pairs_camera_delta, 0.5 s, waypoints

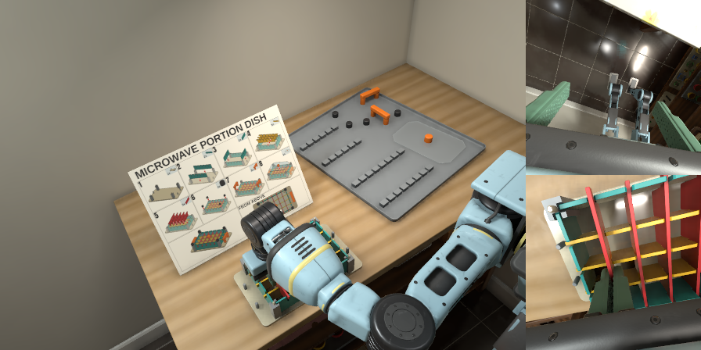R 29 244 962, 13 70 70, 86 -44 28, 3. L 503 440 406, 13 70 70, -64 -48 60, 110. Base. Camera 905, -13 -70 -70

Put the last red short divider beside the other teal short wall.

R: position x=+2 y=+13 z=+13 grip=-3 | L: position x=+0 y=+0 z=+0 | base forward=+0 left=+0 turn_left=+0.0
